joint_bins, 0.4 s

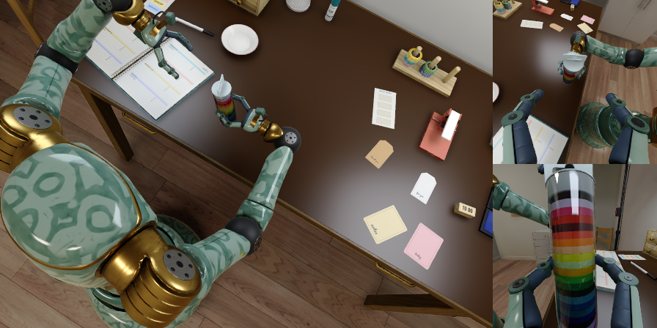R joints 42 9 -25 71 118 -86 7, 414 45 171, -30 95 13, 95 30 5, 37, tips 0 -24 96, 0 23 96. L joints 51 46 -9 123 96 -94 87, 371 133 293, 27 -70 -66, -89 -44 10, 67, tips 0 40 96, 0 -39 97. Torso joints 317. Camera 82 -224 911, 33 16 -93, 68 -72 11

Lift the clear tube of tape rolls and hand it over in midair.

108 113 145 143 154 139 135 67 128 128 128 128 128 128 153 107 97 111 117 121 104 209 128 128 128 128 128 128 128
